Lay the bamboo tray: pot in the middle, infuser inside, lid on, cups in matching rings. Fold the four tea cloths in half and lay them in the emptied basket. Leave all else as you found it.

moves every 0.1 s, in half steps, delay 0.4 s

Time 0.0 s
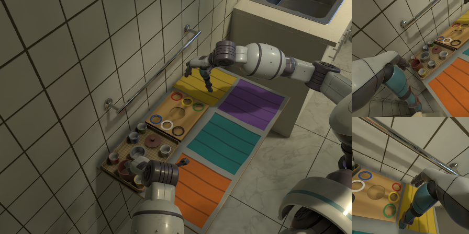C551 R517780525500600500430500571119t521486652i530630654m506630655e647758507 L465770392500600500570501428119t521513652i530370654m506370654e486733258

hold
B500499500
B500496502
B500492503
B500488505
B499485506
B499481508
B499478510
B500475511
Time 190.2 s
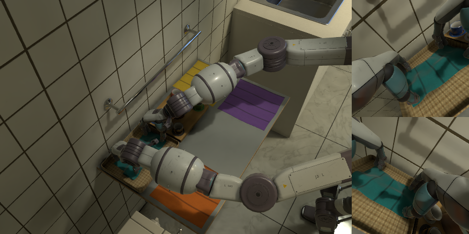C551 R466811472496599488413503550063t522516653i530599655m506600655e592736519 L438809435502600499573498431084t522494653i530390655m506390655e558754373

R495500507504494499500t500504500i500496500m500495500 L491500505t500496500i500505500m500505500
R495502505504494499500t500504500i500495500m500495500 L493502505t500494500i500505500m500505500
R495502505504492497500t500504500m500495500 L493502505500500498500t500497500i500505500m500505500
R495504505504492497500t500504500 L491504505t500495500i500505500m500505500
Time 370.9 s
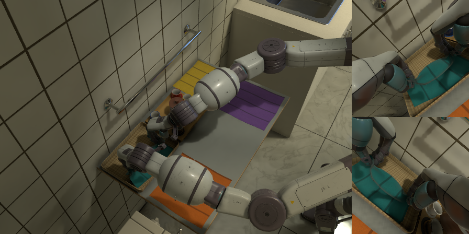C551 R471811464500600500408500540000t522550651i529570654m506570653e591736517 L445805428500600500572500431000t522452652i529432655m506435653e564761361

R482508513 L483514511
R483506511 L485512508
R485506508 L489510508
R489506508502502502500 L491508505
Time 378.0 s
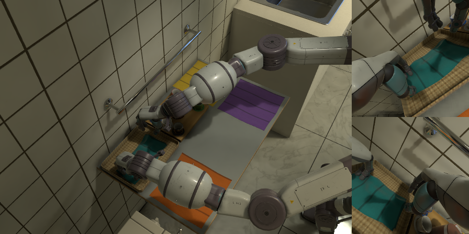C551 R461801472491599506409490540036t521530653i530586655m506586654e590731516 L442814426499600501575502434036t521471653i530414654m505414654e565763363

Lm501497501
L500510500i499500501
hold
L500508500
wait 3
L500510500502500500500i500500499
Lm499498502
Lt501500500
L500510500t501500500
hold
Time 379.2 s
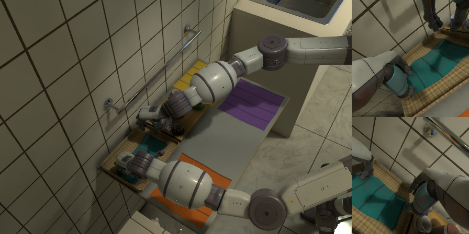C551 R461801472491599506409490540036t521530653i530586655m506586654e590731516 L442814426498600501575502434037t521471653i530413655m506414654e565763363

hold
Lm500497501
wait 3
Lt501500500
Li500499500m501500500
L498510500t500496500i500502500m500502500
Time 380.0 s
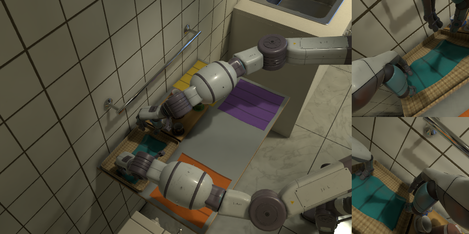C551 R461801472491599506409490540036t521530653i530586655m506586654e590731516 L442814426498600502575503434036t521470653i530413654m506414655e565764362

Lt501491498i500505499m500503499
L498510502t501488498i500507499m500504499
L496508503t501490498i500506499m500504499
L496508503
Lt500496499i500503499m500503500
L498508500
L498508502t500497500i500503500
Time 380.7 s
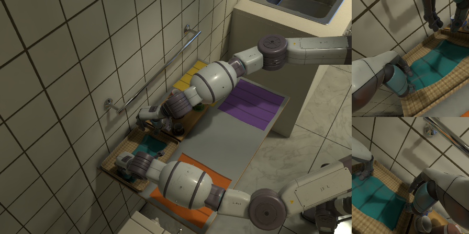C551 R461801472491599506409490540036t521530653i530586655m506586654e590731516 L442815426498600502575503434023t522461652i530419653m506417653e565764363

L496508503m500501500
L496510503t500498500i500502500m500501501
Lt500497500i500502500m500502501
L496510503i500502500
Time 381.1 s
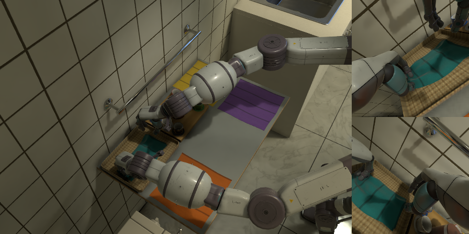C551 R461801472491599506409490540036t521530653i530586655m506586654e590730516 L441815427498600502575503434015t522457651i530422653m506421653e564764364

L496510503500500500500t500496499i500503500m500502500
L496510503t500495499i500504499m500502500
L496510503m500502500
hold
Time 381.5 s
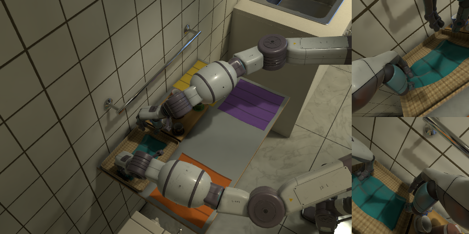C551 R461801472491599506409490540036t521530653i530586655m506586654e590730516 L441815427498600502575503434012t522456651i530424653m506423653e564763364

Lt501495499
hold
Li500504500
hold
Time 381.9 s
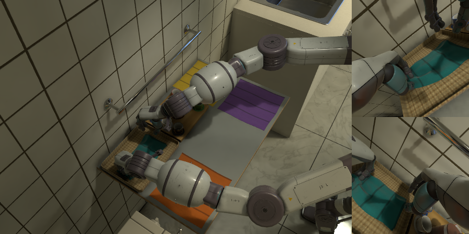C551 R461801472491599506409490540036t521530653i530586655m506586654e590731516 L440815427498600502575503434010t521456651i530425653m506425653e564763365

Lt501495499m500501500
Li500503499m500502500
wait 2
Lt501498500
L500508498t501496499i500503499m500501500
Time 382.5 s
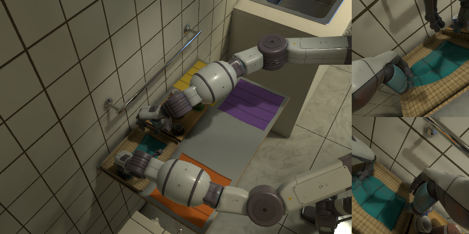C551 R461801472491599506409490540036t521530653i530586655m506586654e590730516 L440815428498600502575503434003t522451650i530428653m506427652e564763366

Lt501495499i500504499m500502500
L500506498
hold
Lt501495499i500505499m500502500
hold
L500504500t501494498
Li500506498m500503500
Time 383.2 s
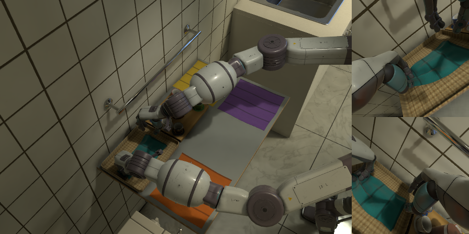C551 R461801472491599506409490540036t521530653i530586655m506586654e590730516 L440815428498600502575503434000t522450651i530429653m506429653e564763365

L500506498
hold
Lt501493498
Li499506498
hold
L500502500m500503499
hold
L500500498
L500494500
L500488500
L498484502i500507498
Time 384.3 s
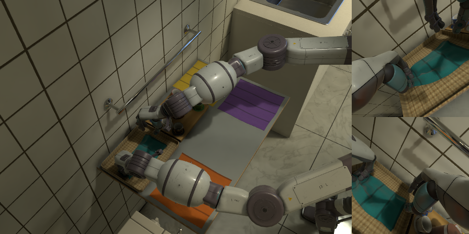C551 R461801472491599506409490540036t521530653i530586655m506586654e590730516 L440814428498600502575503434000t522450651i530429653m506430653e564763365

L498482502
L501484504
L501484504t501492498
L499486504
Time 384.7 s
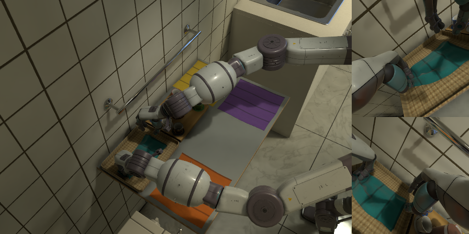C551 R461801472491599506409490540036t521530653i530586655m506586654e590730516 L440813428498600502575503434000t522450651i529429653m506431653e564763365

L497486505
L499488504t501492497i500507498m500503499
L499488504
L498488502
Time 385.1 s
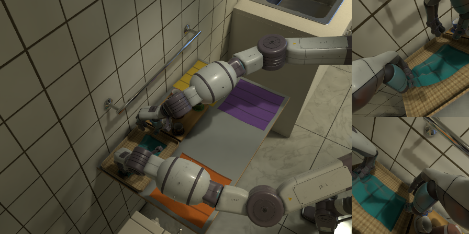C551 R461801472491599506409490540036t521530653i530586655m506586654e590730516 L440810428498600502575503434000t522450651i530430654m506431653e563762365

L498490502m501503499
Lt501491497
L500498500
Lm500503499
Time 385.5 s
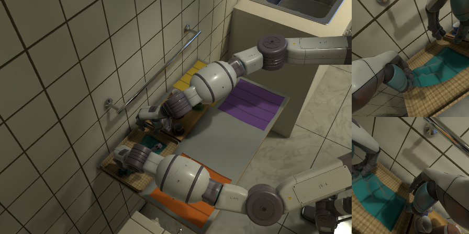C551 R461801472491599506409490540036t521530653i530586655m506586654e590730516 L440807429498600502575503434000t522449652i530430654m506431653e562760365

Li499507497
hold
hold
hold
L500496502
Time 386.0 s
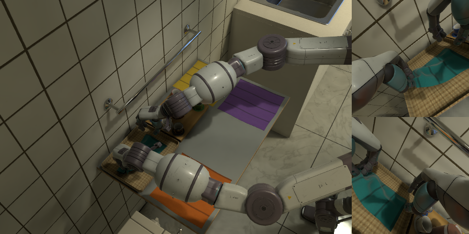C551 R461801472491599506409490540036t521530653i530586655m506586654e590730516 L440805429498600502575503434000t522450652i530430654m506431654e562760365

L499492504
L499488506500500502500
L499486506
L499484506502500502500
L497480509502502502500
L497482509
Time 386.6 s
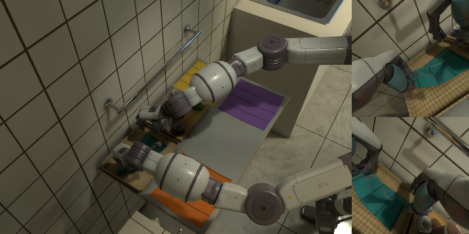C551 R461801472491599506409490540036t521530653i530586655m506586654e590730516 L440804430498600502575503434000t522450651i529430654m506431654e562759366

L498482510
L498484510500500502500
L496482511503502504500
L496482511
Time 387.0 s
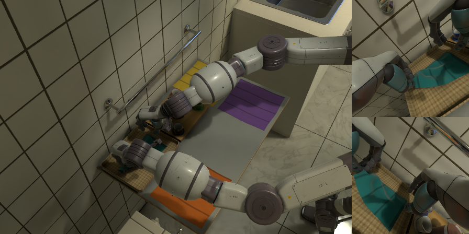C551 R461801472491599506409490540036t521530653i530586655m506586654e590730516 L439801431497600503575504434000t522450651i529430654m506431654e562759366

L496484513502500502500
L496486515502500502500
L496486515
L496484515502502502500
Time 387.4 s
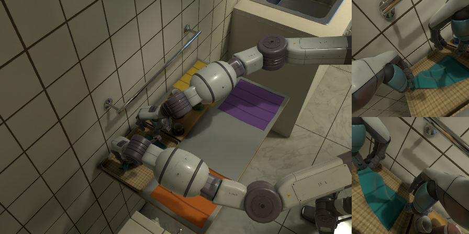C551 R461801472491599506409490540036t521530653i530586655m506586654e590730516 L438797434495600504574506433000t522450651i529430654m506431654e561758367

L496486515
L496488513503500504500
L496488513
L498490510
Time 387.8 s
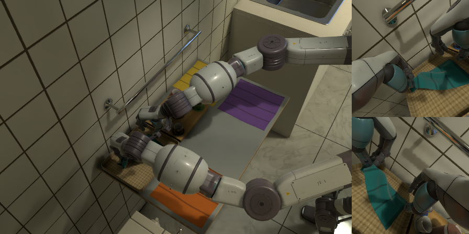C551 R461801472491599506409490540036t521530653i530586655m506586654e590731516 L437794437494600505574508433000t522450651i529430654m506431654e560756368

L497492509
L497494505500502502500
L498496502
hold
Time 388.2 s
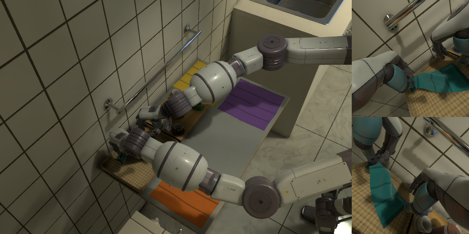C551 R461801472491599506409490540036t521530653i530586655m506586654e590731516 L436791439493599507574510433000t522450651i529430654m506431654e559756370

L500500500
hold
hold
hold
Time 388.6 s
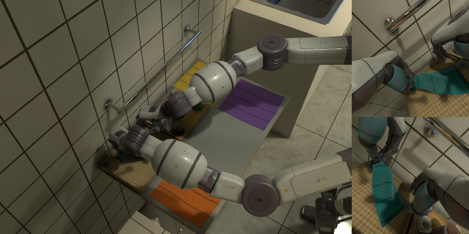C551 R461801472491599506409490540036t521530653i530586655m506586654e590730516 L436790441492599507573511432000t522450651i529430654m506431654e559755371

L503500495500500498500
L509502491
L512504484498500498500
R500500500 L517504479497500496500
L519504477497500494500
L520506475497500494500
L523508476497500496500
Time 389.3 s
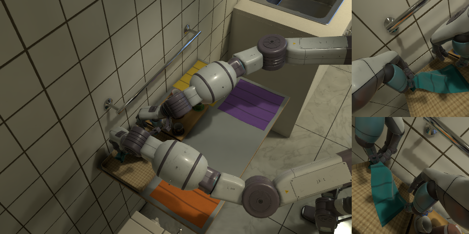C551 R461801472491599506409490540036t521530653i530586655m506586654e590730516 L437790440493600507573510432000t522450651i529430654m506431654e559756370

L523506478497500496500e509502466
L525506476497500496500
L525506478497500496500
L523508480
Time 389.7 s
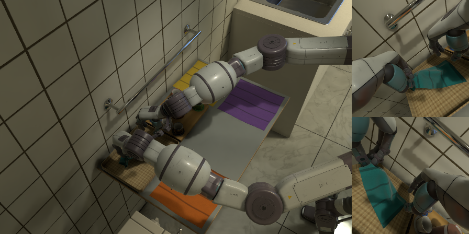C551 R461801472491599506409490540036t521530653i530586655m506586654e590730516 L441791434496600504573506432000t522450651i529430654m506431654e561757365

L522506483500500498500
L518506485499500496500
L514504488
L509502493
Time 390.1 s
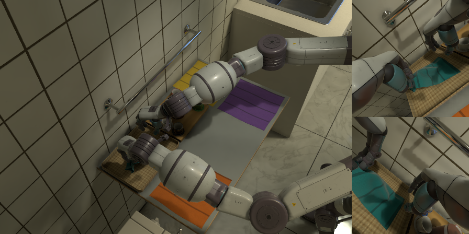C551 R461801472491599506409490540036t521530653i530586655m506586654e590731516 L447792430497600502573503432000t522450651i529430654m506431654e564758357

L507502495
hold
hold
hold
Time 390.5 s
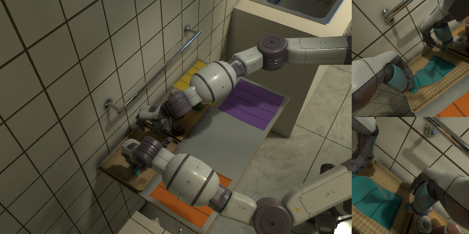C551 R461801472491599506409490540036t521530653i530586655m506586654e590731516 L451793427499600502574502432000t522450651i529430654m506431654e566760353

hold
R499506496500498498500t500501500m500499500
R501512492497494496500 L500500500498500500500
R500518488497490494500
R500524484495488495500
R499528482495488493500
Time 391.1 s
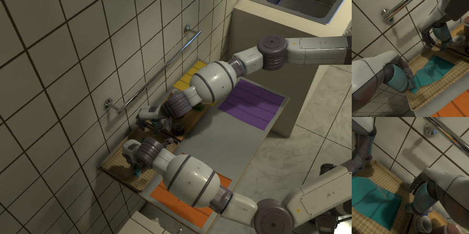C551 R461801472491599506409490540036t521530653i530586655m506586654e590731516 L451794426499600502573502432000t522450651i529430654m506431654e566760352

R499530482495488493500
R499530482497490494500
R502530488497494496500
R503526491
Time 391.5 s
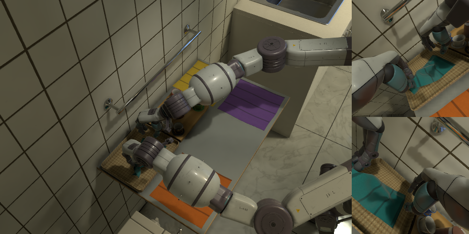C551 R461804469495600503406494534035t521531653i530586655m506586654e590732514 L451793426499600501573502432000t522450651i529430654m506431654e566760352

R501522496 L500500500
R501516496500500500500
R502510498
hold
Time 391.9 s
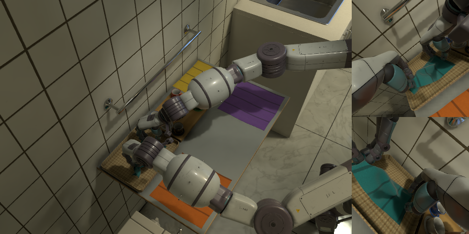C551 R462811465500600500404499528035t521531653i530586655m506586654e590736510 L451794426499600501573502432000t522450651i529430654m506431654e566760352

R500502500
hold
hold
hold
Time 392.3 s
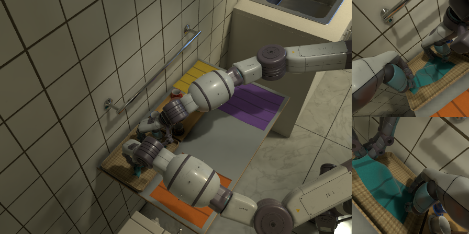C551 R462815465500600500404500528035t521531653i530586655m506586654e590738508 L451794426499600501573502432000t522450651i529430654m506431654e566760352

hold
R500502500
hold
R500502500
R500502500
R500504500
hold
